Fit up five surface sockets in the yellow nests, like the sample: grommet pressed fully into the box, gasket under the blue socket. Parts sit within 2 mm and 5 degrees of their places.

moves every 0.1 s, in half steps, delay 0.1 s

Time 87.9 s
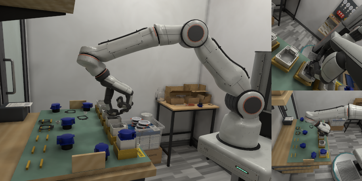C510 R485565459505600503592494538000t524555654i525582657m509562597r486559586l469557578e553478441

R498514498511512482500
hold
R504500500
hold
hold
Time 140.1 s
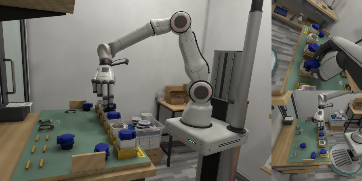C510 R470560482506600501507500400037t522538677i534597677m509596677r485561579l469560572e555457499

R494504496
R502502500500500504500
R506502502496500510500
R508506502496500512500
R506508502496500508500
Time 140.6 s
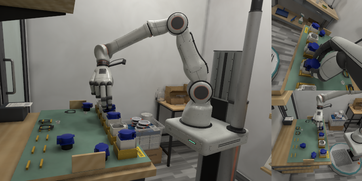C510 R469562482505600501507500400037t522538677i534597677m509596677r485561579l469560572e552458499

R504504500498500504500
hold
R502498500
hold
hold
R502500498504498500500
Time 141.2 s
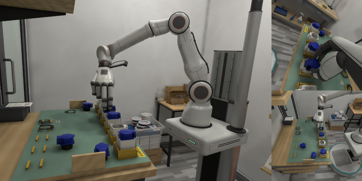C510 R470562482503600500507500400037t522538677i534597677m509596677r485561579l469560572e553458499

R500500498508496498500
R500502498508498498500t500520495
R500504498
R502502498
R500500496
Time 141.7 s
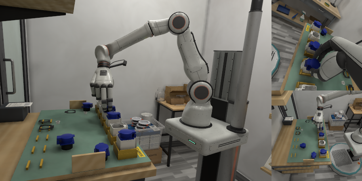C510 R469563481505600505508504400037t522538677i534597677m509596677r485561579l469560572e552458498

R502502498494500502500
R502504504490500504500
R504506506492500504500
R504506502
R502504502
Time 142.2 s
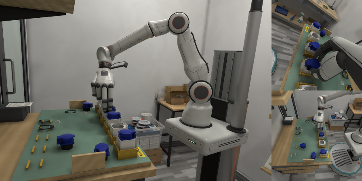C510 R470564481502600500508500400037t522538677i534597677m509596677r485561579l469560572e553458499

R502502502t501517496i499491498m500493498
Rt500506498i500497499m500497499
Rt500499500i500501500m500501500
Rt500499500m500501500
Rt500498500i500502500m500501500
Rt500498500i500502500m500502500
Rt500494500i500505500m500505500r500499501l500499501
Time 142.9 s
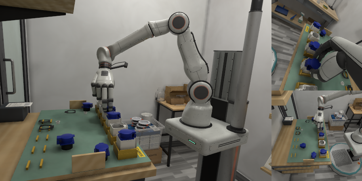C510 R470564482502600500508500400042t522535676i534600678m509598677r485561579l469560572e553458499

R502498500t500492500i500507500m500508500r500498506l501498505
Ri500504500m500506500r500498505l501498504
Rr500498509l501498507
Rl500499505
Rr500499507l500500504
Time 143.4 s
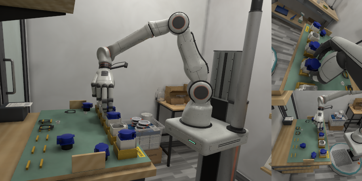C510 R470564482502600500508500400057t522527676i534606678m509606677r486558589l469556580e553458499

Rr500500503l501500502
Rr500500503l501500502
Rl501500502
R502496500l501500502
R502472500l501499501
R502448500l501499501
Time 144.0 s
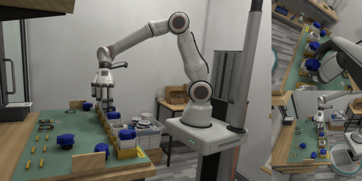C510 R470563482503600500508499400057t522527676i534606678m509606677r486557594l470556584e553458499

R502456500
R502484500
hold
hold
hold
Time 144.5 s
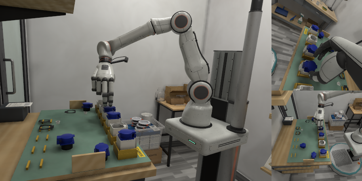C510 R470557482502600500508500400057t522527676i534606678m509606677r486557594l470555584e556457498

Rt500496501i499505502m499495498
Rt500484502i496519503m498477485
Rt499470501i492527501m498459457
Rt500468499i490533497m500466443
Rt500474497i492523496m501484451
hold
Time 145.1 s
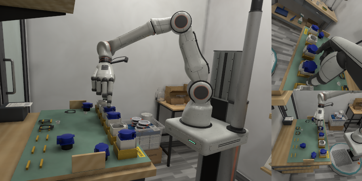C510 R470557482502600500508500400088t521493677i524642678m507563623r486557594l470555584e556457498

Rm501500490
hold
hold
R488502498t500508502i500498501
R474506497500502500500t500514502i499492502
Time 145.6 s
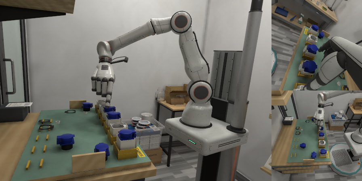C510 R470557482502600500508500400099t521485675i522648676m509562606r486557594l470555584e555457498

R460512493500506500500t500516501i500490501
R448516490500514500500t500511500i500489501
R436520488500526498500t500510500i500489500
R426522488500536498500t500512500i500488500
R422524486500544500500t500512500i500489500
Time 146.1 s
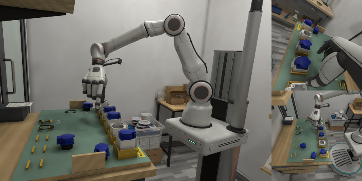C510 R458560479504600500497500400072t522504677i522633678m509562606r486557594l470555584e546461499

R424524486500548502500t500510500i500489500
R426522488500550502500t500508498i500489500
R424520486498550502500t500508493i500489494
R424522486498550502500t500509486i500489486
R422522486498550502500t500507487i502488480
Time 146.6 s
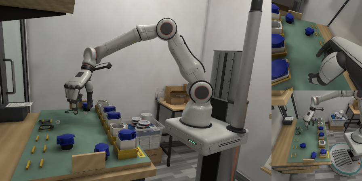C510 R435568475507600497452501412042t522523672i522610674m509562606r486557594l470555584e536467498

R424522488498548502500t500503493i502490485
R426522488500542502500t502506491i502490493
R432524488500534504500t502511493i501490499
R440526488500528504500t502511494i501495500
R460526491500518504500t501508498i501495500
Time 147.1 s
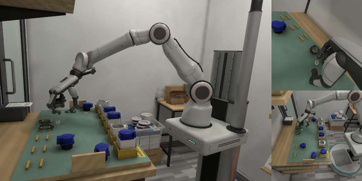C510 R416574472507599493424501435023t524534656i524594657m509562606r486557594l470555584e529473496

R478522497500510504500i500497500
R492512498
R498502500500502504500t500501500
Rt500498500
Rt500501499i501496498m500500498r500500498l500500499
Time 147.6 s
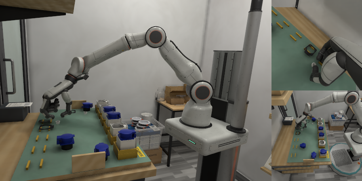C510 R410579470506600492418500442012t524542654i525590657m509562606r486557594l470555584e525476495

Rt500502500i500499500m500500499r500500499l500500501
Rt500504499i500497499l500500499
R502508498t500501501i500501501m500500501r500500501l500500501
R502524498i500501500
R502528500t500504501i501495501
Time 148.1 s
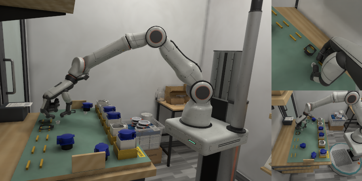C510 R409581470505600492418500442009t525544654i525588657m509562605r486557594l469555584e525477495

R502514500t500505500i500495500l501500500
Rt500505500i500495500
Rt500503500i500494500
Rt500503500
Rt500500499i500498499r500500499
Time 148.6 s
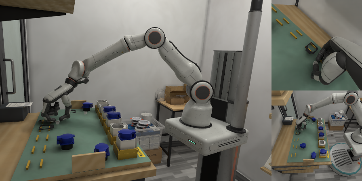C510 R409584470505600492418500442002t525549655i525583658m509562605r486557594l470555585e524477495

Rt500503497i501497497m500500498r500500497l500500498
Rt500505497i501495496m500499495r500500496l501500496
Rt501505497r500500496l501501496
Rt501507497i501494497m500500495r500500496l501501496
Rm500500495r500500496l501501496
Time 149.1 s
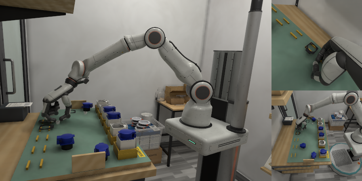C510 R409584470505600492418500442002t524548655i526582657m509561600r486557590l470556581e524477495

Rm500500496r500501496
Rm500500496r500501496l500501497
R502482500m500500496r500501496l500501497
R502454500498502498500m500500496r500501496l500501497
R500418502494510492500m500501496r500501497l500501497
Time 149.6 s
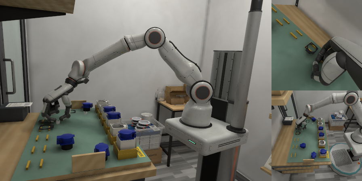C510 R409581470505600492418500442002t524548655i526582657m509561593r486558583l470558575e525476495

R500390506485522480500r499501497
R498378510475536469500
R500390514467548457500m500502499r499502499l500501499
R509416520460556449500
R519444525458560445500
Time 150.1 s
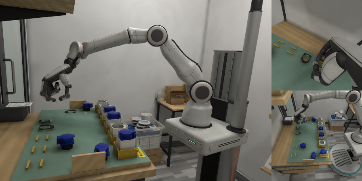C510 R410554471524591467406514469003t524548655i526582657m509564589r485560580l469559572e526476499

R533468531460560443500
R543482535462558443500
R553492538464560443500
R563502542464558443500
R569508544464558443500
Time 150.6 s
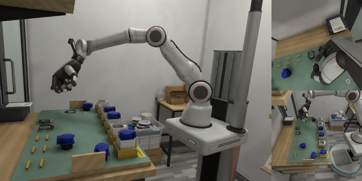C510 R421546478531556423419557509004t524548655i526582657m509564589r485560580l469560572e531473506

R571510542464558441500
R571508538466554441500
R575508538466554439500
R575506538466552439500
R575506536464550439500
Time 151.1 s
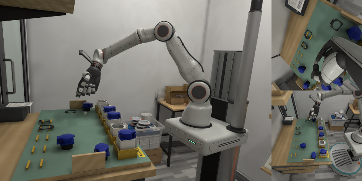C510 R436546487504519402464592517004t524548655i526582657m509564589r485560580l469560572e540467511

R575506534464550439500
R575504532464548437500
R575502530464546437500
R575502530462546435500
R573500530460542435500
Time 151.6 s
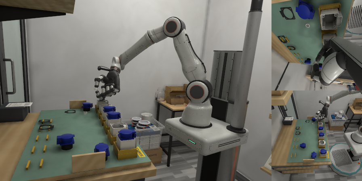C510 R455546497455497411528594483004t524548655i526582657m509564589r485560580l469560572e555460513

R573498530458542435500
R569500526458540435500
R565504524456538435500
R553514520454536435500
R545528517452534435500
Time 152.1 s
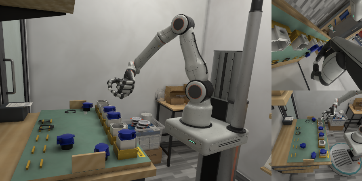C510 R471548507423506437557550435004t524548655i526582657m509564589r485560580l469560572e563457514

R532546511452532439500
R516564506458526449500
R504576500465520459500
R498580496475514473500
R496574496485508482500
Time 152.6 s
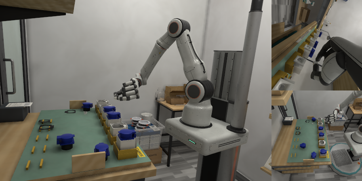C510 R476564510416526452548493413004t524548655i526582657m509564589r485560580l469560572e555464526

R498562498494504490500
R500540498
R500518498
hold
hold
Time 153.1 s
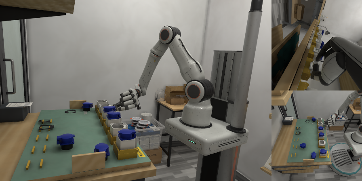C510 R475576509417528453545486412004t524548655i526582657m509564589r485560580l469560572e549469532

hold
hold
hold
R500498498
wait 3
R496500496
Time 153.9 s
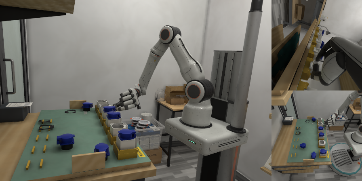C510 R475576509417529453545486412004t524548655i526582657m509564589r485560580l469560572e550469531

R490500492
R490500492
R494500496
R496496500
R498494502498502500500
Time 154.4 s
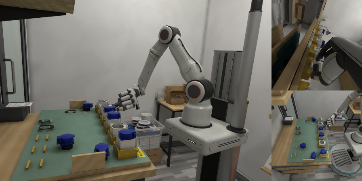C510 R473576508417529453545486412004t524548655i526582657m509564589r485560580l469560572e548469531

R500498498496508510500t502507497r500501499
R500506494493516520500
R500508492493518522500
R498506494495516520500
R500504496496508512500
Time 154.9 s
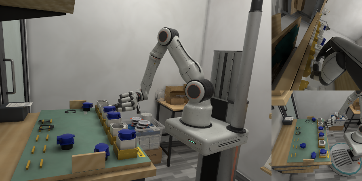C510 R472576508409515461537487408004t525548655i526582657m509564589r486561579l469560572e547472533

hold
hold
hold
hold
R498500496500502502500
R494502494498504504500
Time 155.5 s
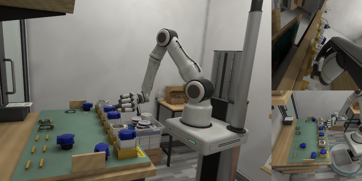C510 R472576508408511463535487407004t525548655i526582657m509564589r486561579l469560572e546473535

R494502494
R494500496
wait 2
Rt501505498i501495498
R500498498t500502499i500498499
Rt500499500i500501500
Rt500498500i500502500
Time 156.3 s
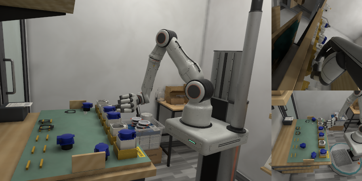C510 R471576507407510464534487407004t525548654i526582657m509564589r486561579l469560572e545474535

R500500500
R502500500t500499500i500503500m500499505r500498503l501498503
Rt500501500
Rm500498509r500498508l501497504
R506498500m500499508l501498507
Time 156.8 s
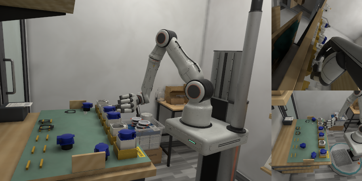C510 R471577507407509464534487407006t525547654i526586657m509563595r486558584l469557575e545474535

R516498504m500500508r500499504
R520488505t500501500i500499500m499500506r500499507l501499507
R512472504502500502500t500504499i500496499m500500502r500499504l501500502
R504442502510496508500t500501500i500499500m500500502r500500504l500500503
R504404502525488519500t499503499i500497499m500500499r500501500l500501500
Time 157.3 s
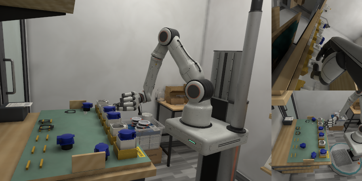C510 R474572508407509464535489407002t525550654i526584656m509562604r486557592l470555583e548472534

R498394504539482533500t499499500i500501500m500500502r500500502l500500501
R484408506551476546500r500500501
R468434509558470554500t500498501
R454458511558466556500
R444478514556466556500i500499500
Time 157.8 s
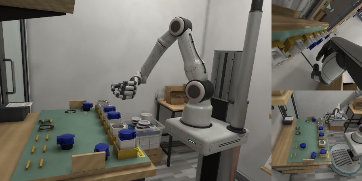C510 R469548509418493443547549426003t524549654i526585656m509562606r486557594l470555584e560459519

R432488516554466558500
R426494514552464556500
R422498514550462555500
R420498514550462557500
R420496514550460557500
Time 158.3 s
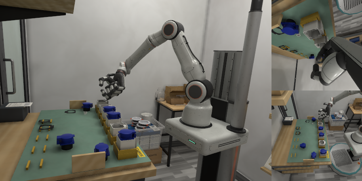C510 R453547512448489415529591471003t524548655i526585656m509562606r486557594l470555584e551464521

R420494512548460557500
R420492510546458555500
R422492508546456553500
R420490508548456553500
R420488506546454555500
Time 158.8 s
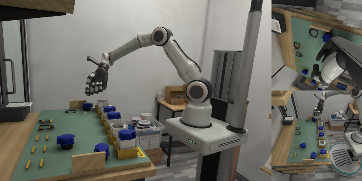C510 R433546514490513401479597515003t524548655i526584656m509562606r486557594l470555584e537473523

R422488504546452553500
R424490502546452551500
R426488500546452551500
R430492498548450551500
R440498498547450547500
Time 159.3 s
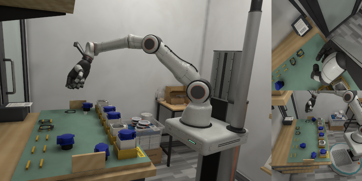C510 R414546516520556420427563526003t524548655i526584656m509562606r486557594l470555584e524484521

R452508495547448547500
R464522493547448545500
R476538491549448545500
R490554488549450543500
R502566488545456539500
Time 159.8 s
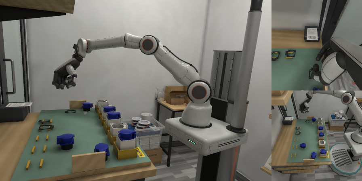C510 R402556517517594470402517495003t524548655i526584656m509562606r486557594l470555584e522482513

R508576490539464531500
R512580494531474523500
R512582496523482517500
R512574498516488514500
R510562498508494508500
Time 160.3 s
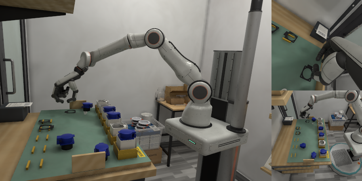C510 R403577517501600499404501473003t524548655i526584656m509562606r486557594l470555584e526477508

R506540498
R504516500500500500500
R504502500
hold
hold
hold
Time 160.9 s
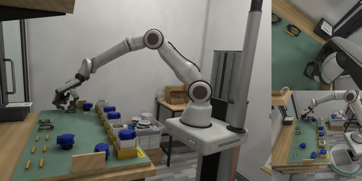C510 R403583517500600500404500472003t524548655i526584656m509562606r486557594l470555584e525478509

hold
R504496500
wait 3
R502514498
R502528498t500503500i500497500
R504524498t500505500i500495500
Rt500505500i500495500
R504500500t500504500i500496501
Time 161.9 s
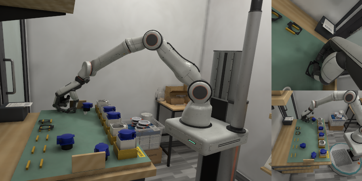C510 R403587517500600500404500472000t524552655i526581656m509562606r486557594l470555584e524479509

Rt500500499i500499499m500500499
Rt501503498i501497498m500500496r500500496l501501497
Rm500499495l501501496
Rt500504498i500496499m500500495r500500496
Rm500500495r500500496l501501497
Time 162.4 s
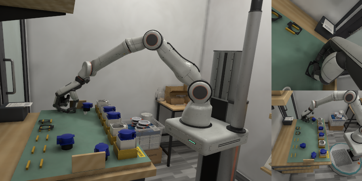C510 R403587517500600500404500472000t525551655i526581656m509561601r486557590l470556581e524479509

Rm500500496r500500496l500501497
Rm500500496r500501496l500501497
R502496500m500500496r500501496l500501497
R498478498
R494452494t501504498i501496498m500501497r499501497l500501497
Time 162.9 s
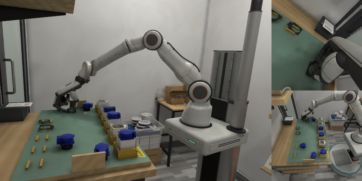C510 R403585517500600500404500472000t524551655i526581657m509562594r486558584l470558576e525479509

R501422476492508490500
R519410457479520477500m500501498r499502498
R538424441471534461500
R556450430466546447500
R564474432472556441500
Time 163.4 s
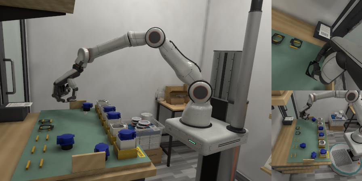C510 R411567504523595478403522493000t525551655i526581657m509563591r485560581l469559574e527476505

R568488442480560441500
R571496452486562442500
R569500464494564442500
R565500474502566444500
R563500480510568446500
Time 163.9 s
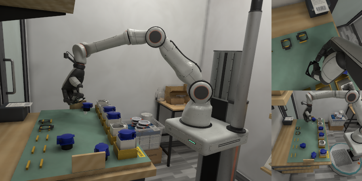C510 R427565492542576450431562536000t525551655i526581657m509563591r485560581l469559574e526476502

R560500488518568449500
R556498496525568453500
R550498504529568459500
R548496511533566463500
R546496515537566465500
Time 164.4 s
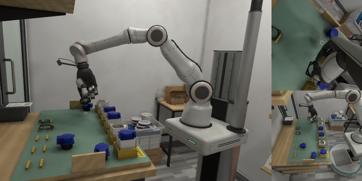C510 R441565490532572438497566575000t525551655i526581657m509563591r485560581l469559574e527475498

R545494519541566469500
R545494523547566473500
R545494525549564476500
R543496527551564480500
R545496529555564482500
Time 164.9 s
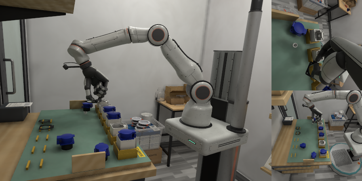C510 R452564498512591460563524574000t525551655i526581657m509563591r485560581l469559574e528474494

R557498526558562486500
R567500522556558490500
R573508518552550494500
R564518512542540495500
R540516507526524495500
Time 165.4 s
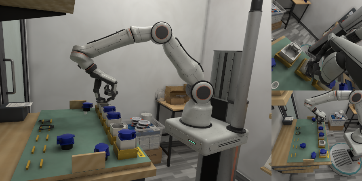C510 R467566506507600501593494536000t525551655i526581657m509563591r485560581l469559574e531471491

R516506504
hold
hold
hold
hold
hold
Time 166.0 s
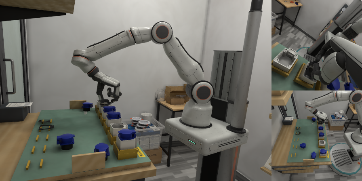C510 R469567507508600505594491533000t525551655i526581657m509563591r485560581l469559574e531471491

R502500500
hold
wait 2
R502506500502498496500
R502514498504496492500
R502514498
